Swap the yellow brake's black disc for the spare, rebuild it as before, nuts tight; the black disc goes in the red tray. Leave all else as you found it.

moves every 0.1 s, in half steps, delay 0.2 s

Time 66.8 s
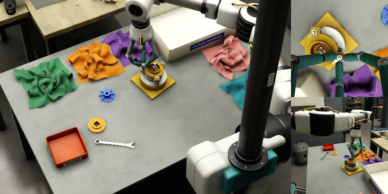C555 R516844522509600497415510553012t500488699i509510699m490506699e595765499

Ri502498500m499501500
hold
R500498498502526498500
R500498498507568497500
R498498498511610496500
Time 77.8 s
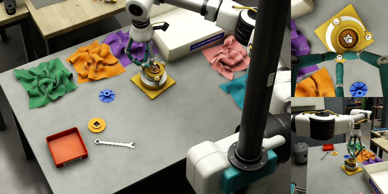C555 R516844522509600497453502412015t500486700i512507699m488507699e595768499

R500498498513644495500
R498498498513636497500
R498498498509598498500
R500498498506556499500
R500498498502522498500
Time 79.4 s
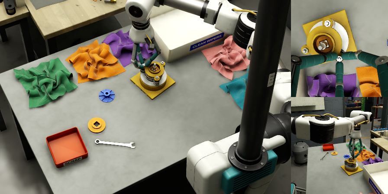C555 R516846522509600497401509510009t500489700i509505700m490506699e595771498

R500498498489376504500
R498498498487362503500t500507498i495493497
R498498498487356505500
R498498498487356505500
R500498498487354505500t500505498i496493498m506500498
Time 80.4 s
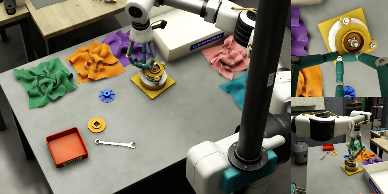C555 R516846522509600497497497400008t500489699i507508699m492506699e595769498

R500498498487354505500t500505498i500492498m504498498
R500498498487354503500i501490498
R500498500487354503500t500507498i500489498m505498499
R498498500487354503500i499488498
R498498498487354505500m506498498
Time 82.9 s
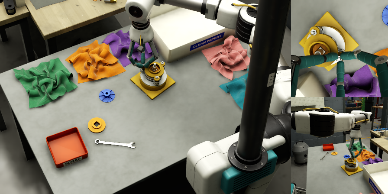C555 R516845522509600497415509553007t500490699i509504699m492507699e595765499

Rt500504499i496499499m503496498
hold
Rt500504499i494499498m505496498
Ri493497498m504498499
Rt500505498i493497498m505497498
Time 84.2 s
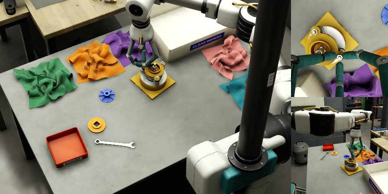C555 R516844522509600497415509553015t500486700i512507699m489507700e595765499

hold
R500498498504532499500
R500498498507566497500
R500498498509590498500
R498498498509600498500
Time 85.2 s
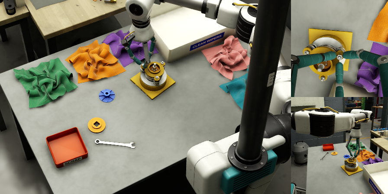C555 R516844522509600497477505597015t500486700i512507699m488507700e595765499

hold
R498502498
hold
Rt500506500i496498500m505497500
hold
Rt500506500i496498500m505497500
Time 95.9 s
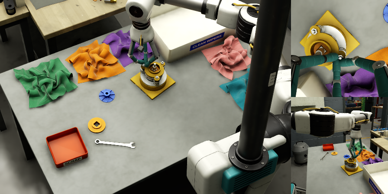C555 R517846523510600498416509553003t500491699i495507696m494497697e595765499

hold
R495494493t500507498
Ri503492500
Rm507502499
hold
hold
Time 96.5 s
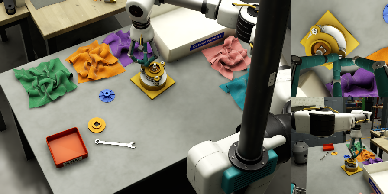C555 R516845523510600498416509553002t500492698i496507697m495497697e595765499

R497496493t500502500i506498501m503504500
R497492493t500499500i508499502m499505501
R497490493t500494500i513502502m494508501
R497490493
R499492496i508499501
Rt500500501
Rt500501500m500501500
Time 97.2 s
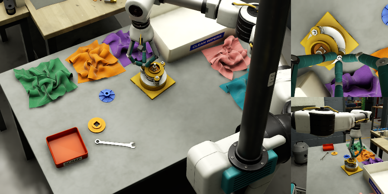C555 R516844522509600497416509553012t500486699i508509699m489505699e595764499

Ri501499500
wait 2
R500496498504544499500i501500500
R500496498509590498500
R500498498513624497500
R498500498513630497500e498500500
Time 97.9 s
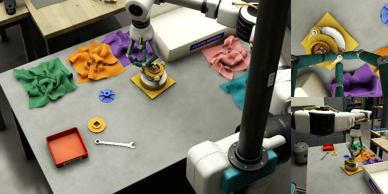C555 R516844522509600497419509558014t500487699i512507699m488506699e595764499

R498506498509596498500
R498512498504554499500
R500512498
R500508498
hold
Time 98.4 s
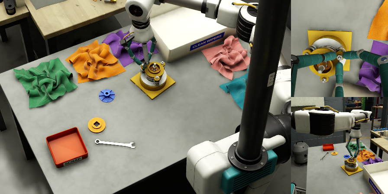C555 R516845522509600497479505598014t500487699i512507699m488506699e595764499

hold
Rt500504500i496498500m503498500
hold
Rt500504500i496498500m503499500
Rt500499500i496497500m500501500
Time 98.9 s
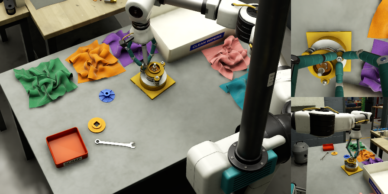C555 R516846522509600497481505598010t500489699i510506699m490505699e595765499

Rt500502499i498498499m502499499
Rt500506498i493496497m508496497
R500498498500492500500t500505498i494497497m506497498
R500496498500480502500t500504499
R500496498498468502500i494496498
R500494498498462502500
R498494498496458501500
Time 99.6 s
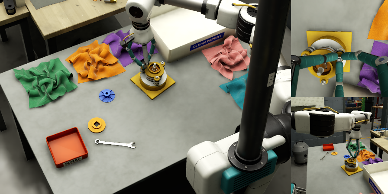C555 R516846522509600497475505597008t500490699i509506699m491505699e595765499

R498494498496458501500
R500494498496458501500
R500494498496458501500i495494497m506500498
R500494498498466500500
R498494498498478500500
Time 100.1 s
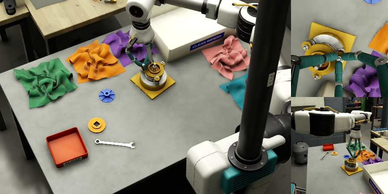C555 R516846522509600497448507585008t500490699i508506700m490504699e595765499

hold
R500498498500496500500t500505498i495494498
Ri495498499m504496499
Rt500504499i495498499
Rt500503499i494498498m505496498
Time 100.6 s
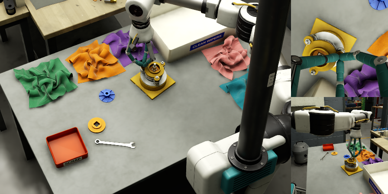C555 R516845522509600497437508578001t500493698i506502698m494505698e595764499

R500498498t500501500i497499499m502498499
R500496498t500496501i502502501m497500501
R500492498t500493501i505504501m494502501
R500490498t500493501i506505501m493503501
Ri505504501m496502501
Ri502501501
hold
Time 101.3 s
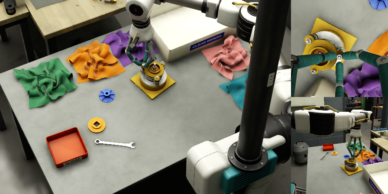C555 R516844522509600497437508578014t500486699i511507699m489507699e595764499

hold
R501498496504544499500
R501498496509590498500
R501498496511624496500
R498498498513634497500
R498498498513638495500
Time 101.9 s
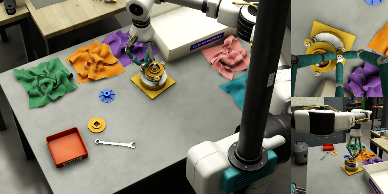C555 R516844522509600497454507589016t500486699i513507700m488507699e595764499

R498496498513640495500
R498496498513640497500
R500496498513640497500
R500498498513640497500
R500498498513640495500
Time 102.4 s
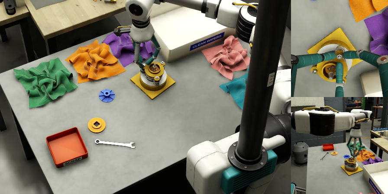C555 R516844522509600497548498588016t500486699i513507700m488507699e595765499

R498498498513640495500
R498498498513640495500
R499498496513640497500
R500498498513640497500
R500498498513640495500
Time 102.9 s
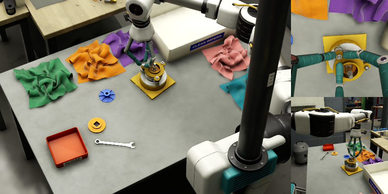C555 R516844522509600497599491506016t500486699i513507700m488507699e595765499

R500498498513640495500
R498498498513640495500
R498496498513640495500
R498496498513640497500
R499496496513640497500e498500500
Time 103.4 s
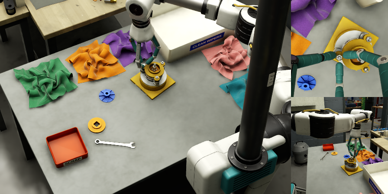C555 R516844522509600497559492419016t500486699i513507700m488507699e595767499

R501498496513640495500
R500498498513640495500
R500498498513640495500
R498498498513640497500
R500498498513640497500
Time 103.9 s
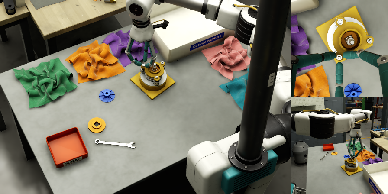C555 R516844522509600497463501407016t500486699i513507700m488507699e595767499

R500498498513634497500
R500498498509596496500
R498498498505554497500
hold
hold
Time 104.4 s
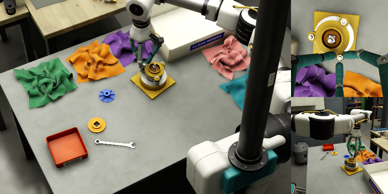C555 R516844522509600497404508475016t500486699i513507700m488507699e595768499

hold
hold
R501504496
R501512496t500502500i497498500m502499500
R501514496502502500500t500504500i495497500m504498500
Rt500504500i495497500m504498500
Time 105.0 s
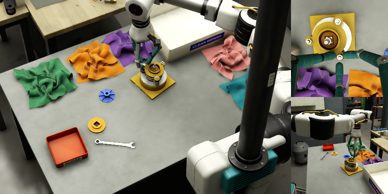C555 R516844522509600497402509484016t500486699i513507700m488507699e595768498

R498502498t500504500i499500500m501500500
R498500498500492500500t500502499i495498498m504498498
R498500498496456501500t500506497i490495495m509495496
R498500498491414502500i489494495m509494496
R500498498489382504500i490495496m508495497
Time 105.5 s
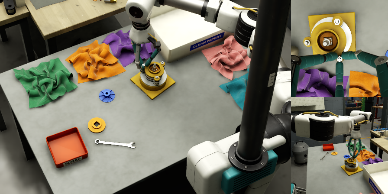C555 R516846522509600498402509484010t500489700i510505700m490506700e595769498

R500498498487368503500i492495497m509496497
R500498498487362503500m510498497
R498498498487362503500i493493497
R498498498487362503500t500504499i495492498m510502498
R499498496487362503500i497491498m509504498
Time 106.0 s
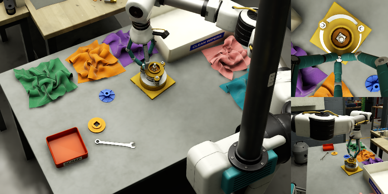C555 R516846522509600497440503420008t500490698i507506699m489502699e595768498

R501498496489360504500i497489497m509504498
R502498498489360506500t500506498m506499498
R500498500487360505500t500507498i496488497m505497499
R500498500487362503500m506497498
R500498500487362503500i498488498
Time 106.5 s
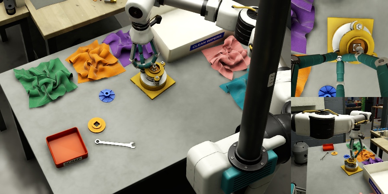C555 R516846522509600497534494406007t500489699i506507699m493506699e595767499

R500500500489362504500
R498500500489360506500
R498498500489360506500
R498498500487360503500
R498498502487362503500
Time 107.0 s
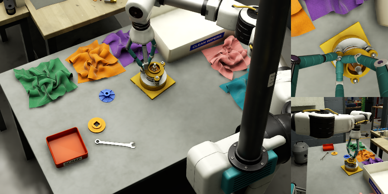C555 R516846522509600497597490478006t500489699i502508699m493504699e595767499

R498498502487362503500m507498498
R496498501487362505500t499507498i504488499
R496498499489360506500t499506498m506501498
R496498499489360506500
R496500499487360505500
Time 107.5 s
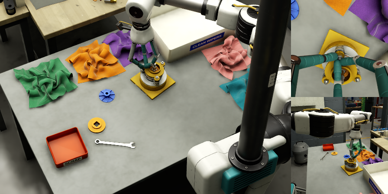C555 R517846522510599497572495569005t500490699i497508697m492500698e595766499

R494500499487362505500t499508497i507490501m506502499
R495500497487362505500
R493500496487362505500t499506498m505501499
R493498496487360503500
R493498494489368504500i504493500m507502498
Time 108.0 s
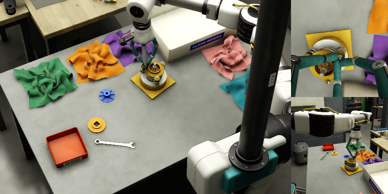C555 R517846522509600497481505598004t500490698i495506696m493498697e595765499

R493498492491404502500t499507498i506495502m507502499
R493496492495446503500i506494501
R493494492t499506499
Rt499505499i505491501
Ri505493501
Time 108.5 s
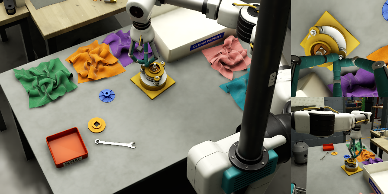C555 R517846523509600498417509555003t500492698i495507696m494497697e595765499

R495496493i503492500
R495496493
R495496493t500506498i502491499m507503499
hold
R495496493
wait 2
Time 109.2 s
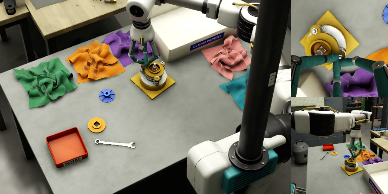C555 R516845523509600498415509552002t500492699i495507696m494497698e595764499

R497494493t500503499i501496500m504501499
R497492493t500501500i500501500m501500500
R497490495t500498500i505501501m498502500
R497490495t500494501i512501502m496506501
Rt500496500i512501502m496507501
R500494498i509499501m497506501
R500496498i505499501
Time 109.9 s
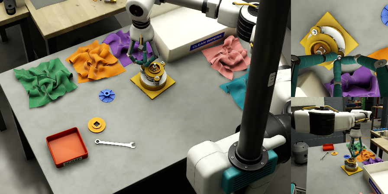C555 R516844522509600497415509553008t500487699i504508698m490502699e595764499

Rm499502500
Ri502499500
hold
R500498498502516498500
R500498498504546499500
R498498498507574497500
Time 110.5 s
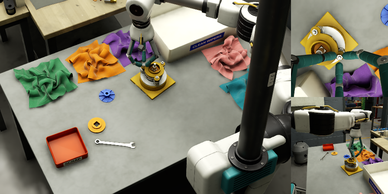C555 R516844522509600497416509553014t500487699i511507699m488506699e595764499

R498496498509590498500
R498496498509596498500
R501496496509598498500
R500502498507582497500
R500512498
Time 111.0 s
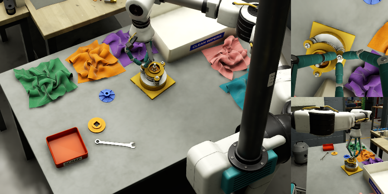C555 R516844522509600497455506589014t500487699i511507699m488506699e595764499

R498514498502524498500
R500512498
hold
hold
hold
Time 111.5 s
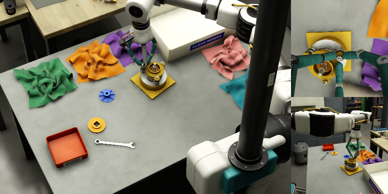C555 R516846522509600497484504599014t500487699i511507699m488506699e595765499

Rt500504500i497498500m504498500
hold
Rt500504500i497498500m504498500
R498498498t500499500i496498500m504498500
Rt500503499i496498499m504498499
Rt500507497i492495496m509496496
R499498496500492500500
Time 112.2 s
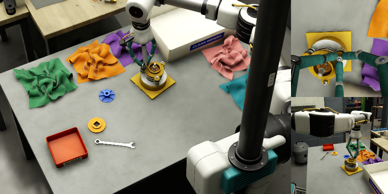C555 R516846522509600497484504599009t500489699i509505700m491505700e595766499

R499496496498480500500i493496497
R498494498498468502500i493495497
R500494498496460501500t500505499m508495497
R500494498496458501500i493493497
R500492498496458501500
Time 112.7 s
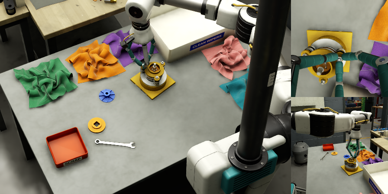C555 R516846522509600497472505596007t500490699i508506699m491504699e595765499

R501492496496458501500t500506498i494492497m509498497
R501492496498458502500
R498494498498464502500
R498496498i495491497m510499497
Rt500504499i494495498m506498498
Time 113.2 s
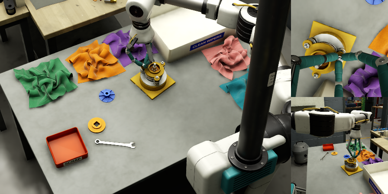C555 R516845522509600497445507583006t500491699i508506699m492503699e595765499

hold
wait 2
R501498496t500501499i496498498m505498498
R501496496t500498501i500500499m501500500
R501494496t500494501i504503501m496503501
R500490498t500493502i506503502m494504502
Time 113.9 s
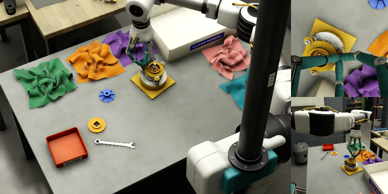C555 R516845522509600497439508579001t500494698i506504698m494503698e595765499

Rt500495501m494503501
hold
Rm499500500
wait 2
R498498498502528498500
R498498498505556497500
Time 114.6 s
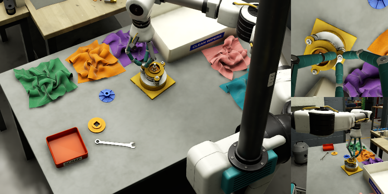C555 R516844522509600497439508579015t500486700i512507699m487507700e595764499

R499498496507576497500
R501498496509578498500
R500506498506558499500
R500514498504532499500
R498514498
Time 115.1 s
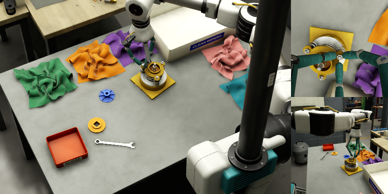C555 R516844522509600497471506595015t500486700i512507699m487507700e595764499

hold
R498502498
hold
R500498498500500500500t500505500i496498500m505498500
hold
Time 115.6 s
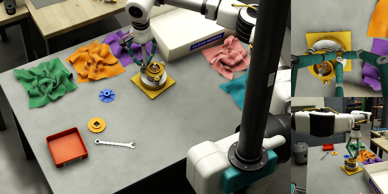C555 R516846522509600497484504599015t500486700i512507699m487507700e595766499

Rt500505500i495497500m505498500
Rt500500499i499500500m501500500
R498500498t500505498i494497497m506496497
Rt500508497i490494496m510494496
Ri491495496
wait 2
R500498498
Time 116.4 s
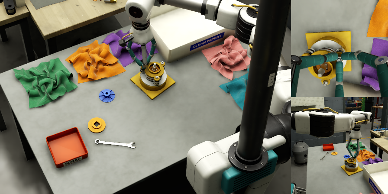C555 R516846522509600497485504599007t500490699i508505699m491505700e595766499

R500496498i492495497
R500496498500498500500
R499496496500496500500
R498496498500494500500
hold
R498496498500494500500
hold
R500496498500496500500
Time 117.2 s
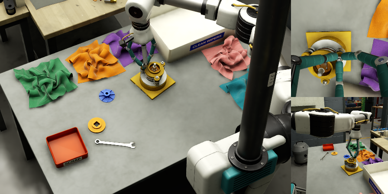C555 R516846522509600497482504598007t500490699i508505699m491505700e595766499

hold
hold
hold
R498496498498494500500i492493496m509496496
R498496498498488500500
R498494498498484500500
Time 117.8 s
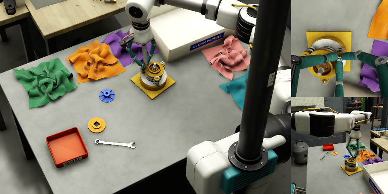C555 R516846522509600498480504598007t500490699i508505699m491504700e595765499

R499494496498482502500
R501494496498482502500
R500494498500482502500
R500496498500488500500i493492496m511497496
R498496498
